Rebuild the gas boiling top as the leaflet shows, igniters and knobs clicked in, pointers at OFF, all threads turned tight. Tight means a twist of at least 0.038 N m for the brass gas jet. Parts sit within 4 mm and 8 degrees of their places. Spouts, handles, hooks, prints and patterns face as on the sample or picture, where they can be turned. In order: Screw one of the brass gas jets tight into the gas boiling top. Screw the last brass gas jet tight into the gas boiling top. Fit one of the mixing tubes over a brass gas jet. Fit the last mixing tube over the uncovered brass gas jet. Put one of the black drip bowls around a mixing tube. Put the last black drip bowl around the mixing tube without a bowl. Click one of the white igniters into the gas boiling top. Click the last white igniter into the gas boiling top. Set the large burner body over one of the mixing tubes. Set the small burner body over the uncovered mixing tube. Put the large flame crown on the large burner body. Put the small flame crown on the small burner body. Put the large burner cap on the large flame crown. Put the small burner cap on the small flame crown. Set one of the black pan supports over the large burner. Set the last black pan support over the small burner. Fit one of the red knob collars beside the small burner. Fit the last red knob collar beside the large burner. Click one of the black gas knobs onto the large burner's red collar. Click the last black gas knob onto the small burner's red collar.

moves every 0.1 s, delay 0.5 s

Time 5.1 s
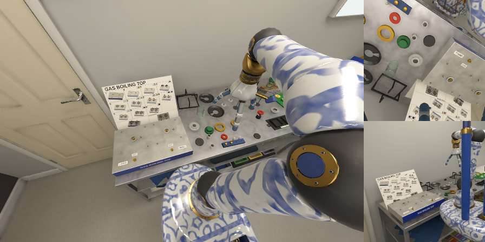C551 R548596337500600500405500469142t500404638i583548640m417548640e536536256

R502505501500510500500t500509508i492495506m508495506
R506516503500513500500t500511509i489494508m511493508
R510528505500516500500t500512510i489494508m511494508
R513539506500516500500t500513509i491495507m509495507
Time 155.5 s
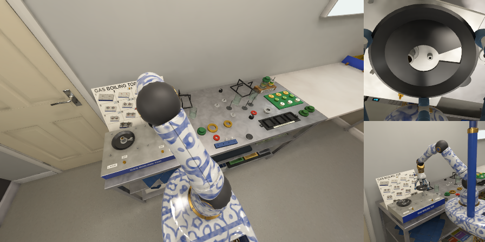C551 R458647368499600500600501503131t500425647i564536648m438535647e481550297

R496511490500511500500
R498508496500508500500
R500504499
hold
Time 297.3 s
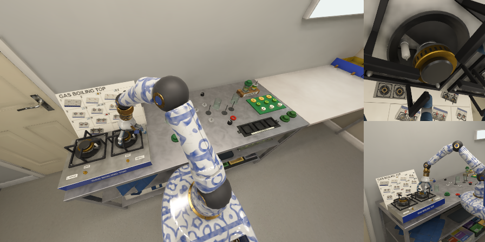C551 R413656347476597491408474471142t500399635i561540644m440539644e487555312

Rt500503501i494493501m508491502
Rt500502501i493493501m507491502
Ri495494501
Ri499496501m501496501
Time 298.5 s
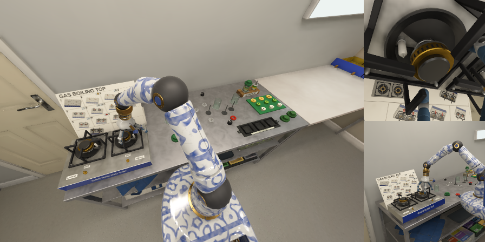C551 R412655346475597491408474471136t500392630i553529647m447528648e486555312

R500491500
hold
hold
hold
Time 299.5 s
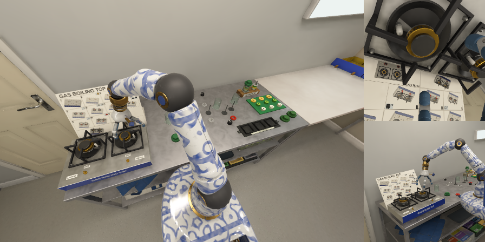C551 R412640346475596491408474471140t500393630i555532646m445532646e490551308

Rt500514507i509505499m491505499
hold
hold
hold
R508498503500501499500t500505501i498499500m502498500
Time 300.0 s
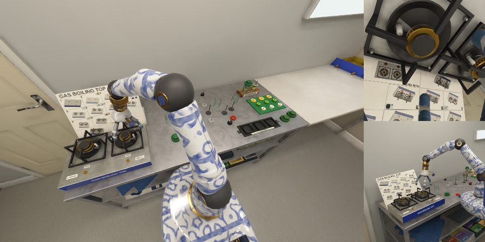C551 R412640346475596491408474471142t500407641i565537648m436537648e490551308

R518496506500503499500t500510501i493496500m507495500
R531497509499505498500t500513500i490494500m510494500
R542499513499507498500t500510500i490495500m510495500
R548500516499509497500t500507500i491495500m510495500
R550501517498509497500t500505500i491495500m510495500
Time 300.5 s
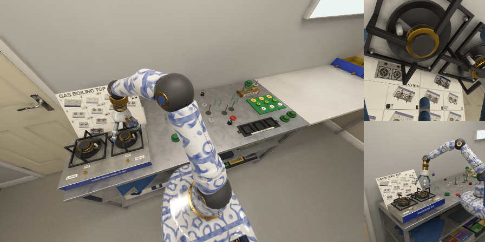C551 R412640346475596491408474471142t500417646i571541647m429541647e490551308

R551502517498509497500t500504500i491495500m509494500
R551503517499509497500t500505500i491495500m509494500
R551503516499509497500t500507500i491495500m509494500
R551503516499509496500t500508500i490494500m510494500
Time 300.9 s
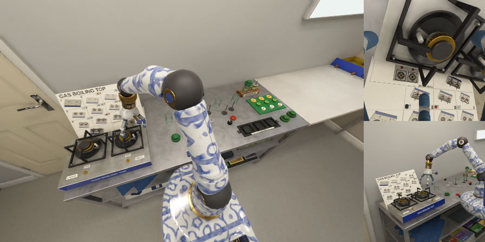C551 R425639351477597492405476478123t500431647i561535647m440535647e496547306

R552503517499510496500t500509500i490494499m510494497
R551504517499509497500t500508499i490494494m510494492
R551504517499509497500t500508500i490494490m509495491
R551504517499510497500t500508500i495497494m505498494
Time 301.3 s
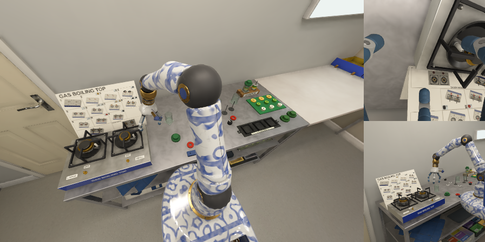C551 R447640358479598493403479493102t500437647i550529647m451528647e505544304

R551504516499510497500t500511494i497498495m502499496
R551504517500509497500t500512490
R551504517500509497500t500509498i491495495m509495496
R551504517500509497500t500499501i500500499m500500501
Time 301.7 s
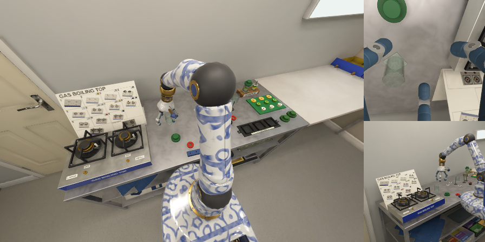C551 R470642366483598494402483507075t500448647i537522645m464520644e511543304

R551504517500509497500t500501497i502501501m498501501
R551504516500510497500t500507496i494497498m506497498
R551504516500510497500t500500498i502501501m498501500
R551504517500509497500t500499498
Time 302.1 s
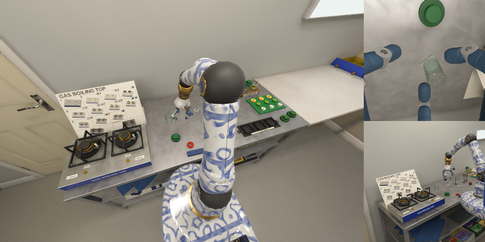C551 R493643373485599496403487522057t500461641i531518637m469518636e517543306

R550504517500509497500
R551504517500510497500
R552505516500510497500e512514517
R551506517501509497500
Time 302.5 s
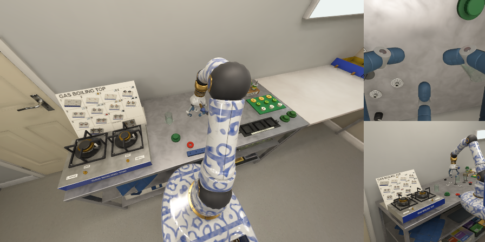C551 R516645381489599497407490535050t500466638i528516636m472516636e522546311

R549507517501509497500
R550509516501510498500
R550512516501510498500
R549514517501509497500
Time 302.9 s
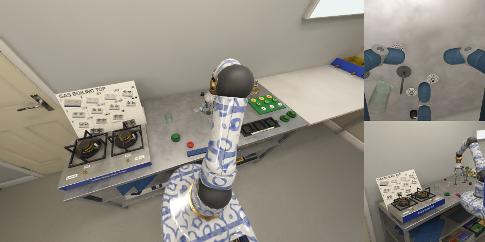C551 R539647388492600497413494549054t500465637i530517637m470517636e529551318

R548517516501509497500
R546522515501509498500
R542529514502508498500
R537535513502507498500
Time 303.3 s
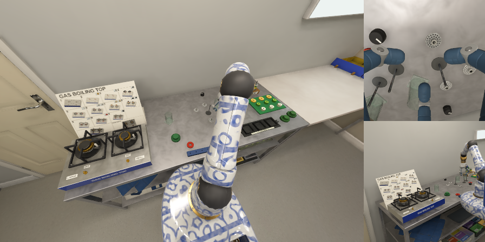C551 R562651396495600499421497561054t500465636i531517637m470518636e537559326

R526539510501505498500
R515541506
R506533503501501499500
R502522502
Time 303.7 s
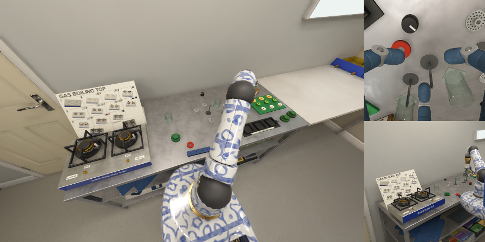C551 R581657402497600499429499570054t500465636i531517637m470518636e547574334

R500511500
hold
hold
hold
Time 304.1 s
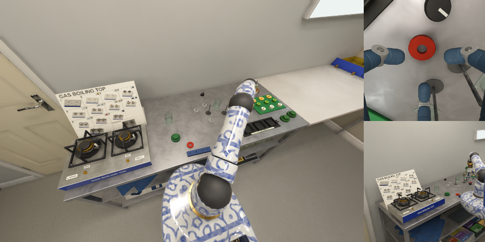C551 R596675407499600500436500577054t500465636i531517637m469518636e555591340

hold
hold
R499505499
R499511498
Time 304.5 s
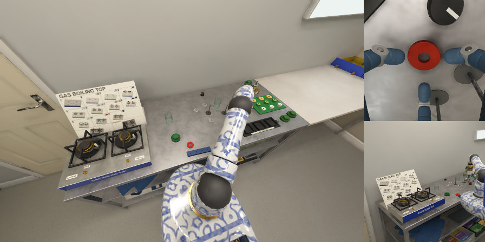C551 R596681407500600501436499577054t500465636i531517637m470518636e556594340

R500514498
R500512499
R500507500
hold
hold
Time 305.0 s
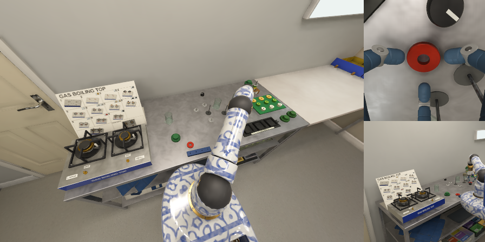C551 R596683407500600501436499577054t500465636i531517637m470518636e556594340

Rt500505496i495498496m504497496
hold
Ri496498497m504498497
Ri497498499m504498499
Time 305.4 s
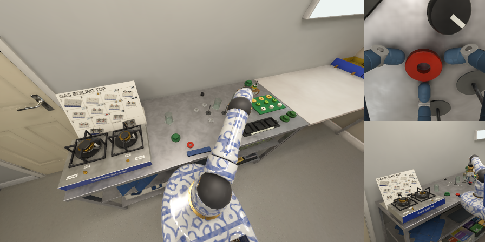C551 R596686407500600501436499577054t500465636i531517636m470518636e556596341

Ri496497500m505498500
Rt500501500i496497500
Rt500499501i500501500m500501500
Rt500501500i496499498m503498498
Rt500502499i495498497m505497497
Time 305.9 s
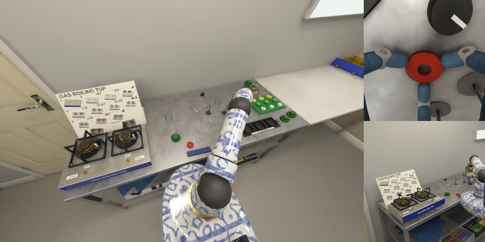C551 R596687406500600501436499577045t500470632i526515633m473515633e556596341

hold
R500498499t500503499
R500495499
R499489499i497498499
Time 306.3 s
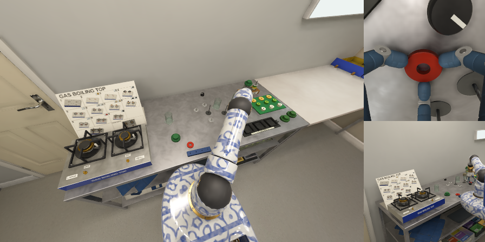C551 R596687407500600501436499577042t500469633i525514633m475514633e556596341

R497482499t500504498i496497499m505497498
R489477494500501500500i495496498m506496498
R477473487500502500500t500505497m506496497
R467475481499502500500t500506497i494496496m507495496
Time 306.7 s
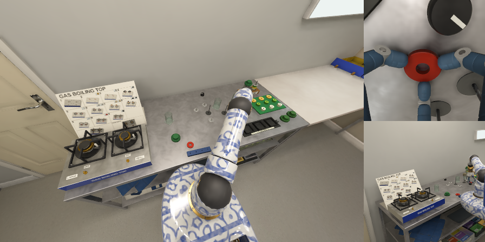C551 R596686406500600501436499577040t500469633i523513632m477513632e556596341

R461481477499503501500i493495496
R457487475499503501500t500507497m508494496
R455491474499503500500e470466484
R455494474499503500500e470470483
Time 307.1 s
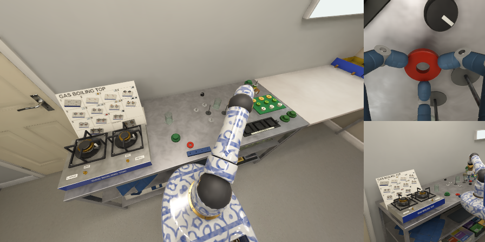C551 R594680405500600501437499577040t500470633i523513632m477513632e554589339

R455496474499503501500e474474483
R455498474499503501500
R455500474499503500500
R455500474500503500500
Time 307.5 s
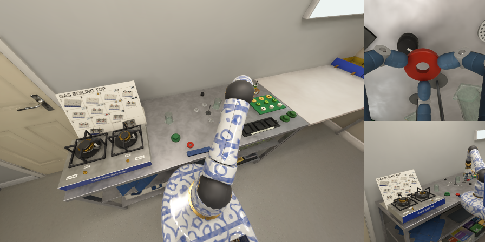C551 R577671396500600501440499580040t500469633i523513632m477513632e543569332

R455501474500503501500
R456501474499503501500
R456501475499503501500
R457502475499502500500
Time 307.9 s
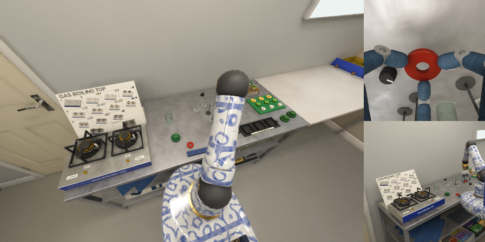C551 R557669384500600501444499583040t500469633i523513632m477513633e531557325

R460502477499502500500
R468501482499502501500i494494496m507494495
R478501487
R488500492500501500500
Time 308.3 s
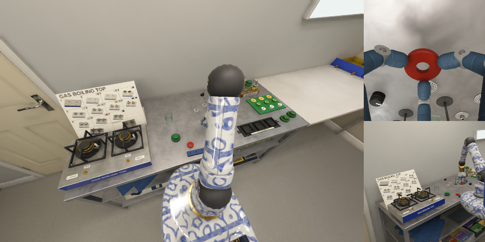C551 R538670372500600501448499585040t500469633i523513632m477513633e521550317

R495500497
hold
R500500501499500501500
hold
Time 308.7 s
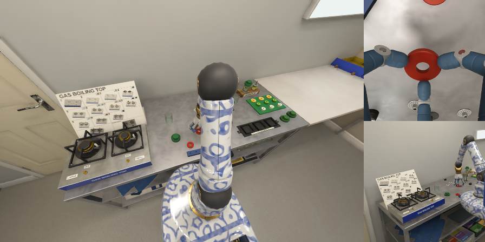C551 R521670363500600501451499587040t500469633i523513632m477513633e514546310

hold
Rt500508496i494494497m506493496 B500504500
B501514500
B503526499
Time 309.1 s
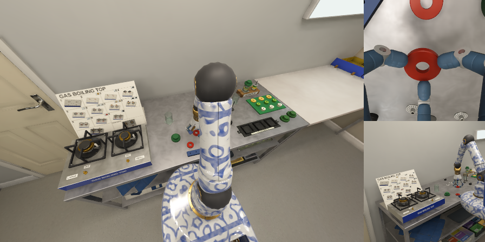C551 R517671360500600501451499587040t500469633i523513632m477513632e513545309

B504535499
B504538499
B503534499
Ri494497497 B502525499
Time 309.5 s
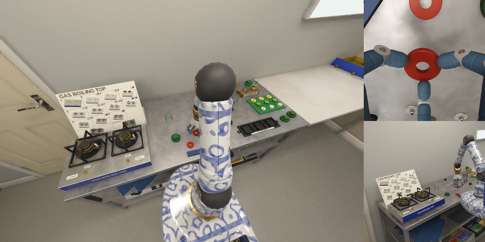C551 R517671361499600500451500587040t500469633i523512632m477513632e513545309

R502500500 B501512499
hold
hold
hold
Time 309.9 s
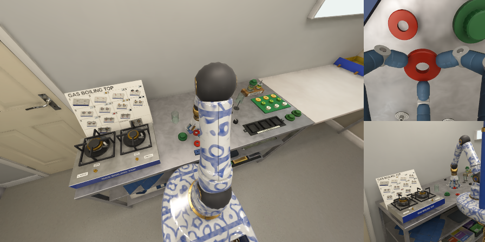C551 R517671361499600500451500587040t500469633i524510632m476512633e513545309

Ri494498497m508493495
hold
hold
R494497496
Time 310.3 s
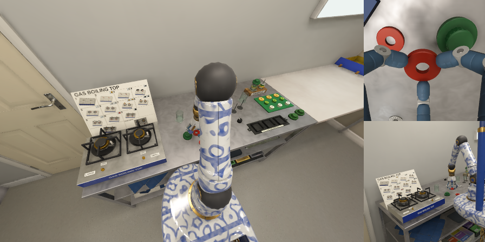C551 R517671361500600500451500587040t500470633i523511632m476512633e513545309

R486493492500501500500
R476488486500502500500
R468484482500502500500
R463482478500502500500
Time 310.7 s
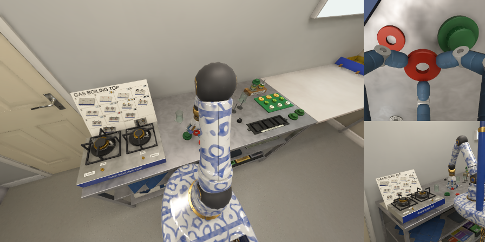C551 R517671361499600500451500587040t500470633i523511632m475512633e513545309

R460481477500503500500
R459480477499503500500t500507496i494499498m508492495
R459480476499502501500
R460482476499502501500
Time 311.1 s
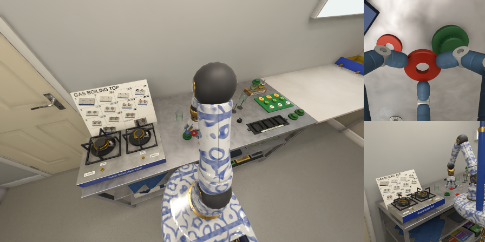C551 R511668357500600500453499588040t500470633i523511632m475512633e511543304

R459482476499503500500
R458483477500503500500i494494496m508495496
R458484476500503501500
R458486476499503501500
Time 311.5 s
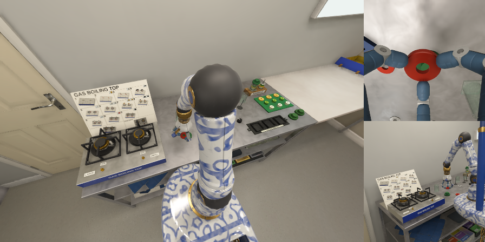C551 R494659347500600501456499590040t500470632i523512632m475512633e509538292

R457488476499503501500
R457492475
R457497475500502500500i493494496m508496496
R458506476500503500500
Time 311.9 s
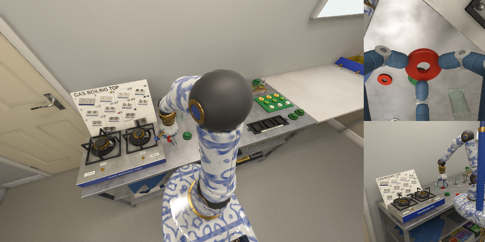C551 R476651336500600501460499592040t500470632i523514633m475510633e509536283

R461516478499503501500
R473527485
R486534492500501501500i493493495m508496496
R495529497
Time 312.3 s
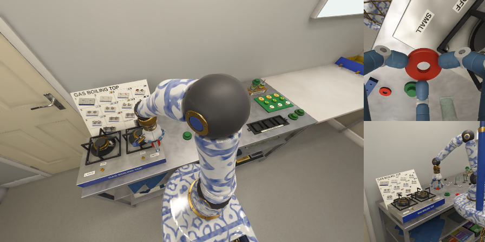C551 R457646325500600500464500593040t500470632i523514633m476511633e506536281

R499519500
R501509500
hold
hold
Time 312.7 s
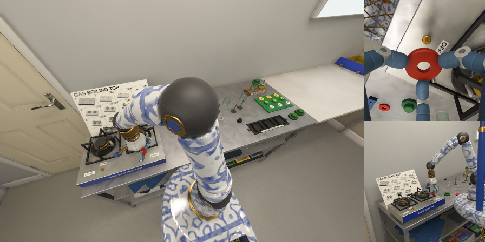C551 R441653316500600500467500595040t500470632i524513634m476511633e495539284

hold
R500503502501500502500
R501506502501500504500
R502508501501500504500
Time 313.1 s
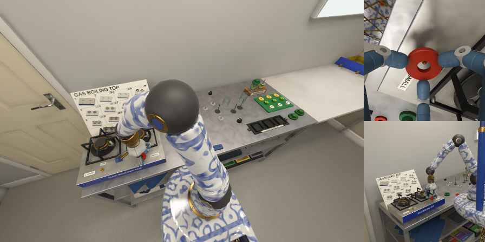C551 R439662315500600500468500595040t500470632i525513634m477512632e490542287

R501509501501500503500
R500510500i491493494m507496496
R499508500
R500504500
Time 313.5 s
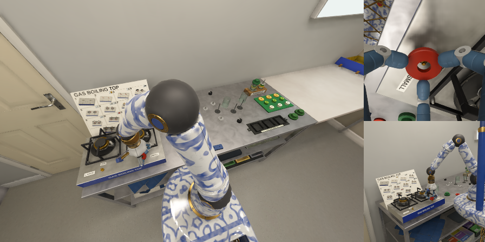C551 R439663316497600501468498595040t500470632i525513634m477512632e490542287

hold
hold
hold
R500499500t500503498i495496497m503498498
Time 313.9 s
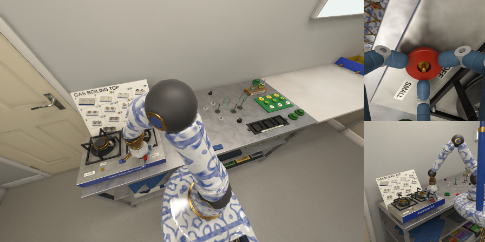C551 R439667316494600502468496595040t500470632i525513634m477512632e489543288

Rt500501500i499500500m500499500
Rt500499501i501501500m499501500
Rt500498503i502501500m498501500
Ri503501500m498502500
R500498500t500496505i506504503m493505504
R500492500t500496503i505504503
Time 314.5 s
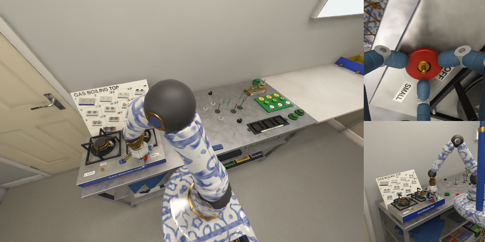C551 R439668316494600502468496595040t500470632i525512634m477512632e488543288

R500483500t500499500
R502471501500499500500i501502501m498502501
R507463503500497500500i500501500
R521466508500493499500
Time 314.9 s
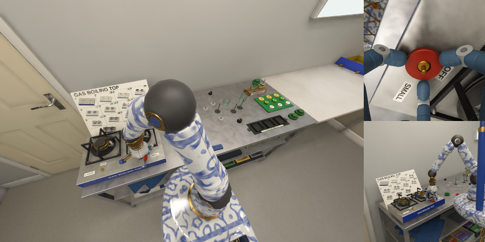C551 R439668316494600502468496595044t500468635i527513634m475513633e489543288

R534474513500489499500t500499501
R542487517500487499500
R546499518500487498500t500499501
R546507518499487497500
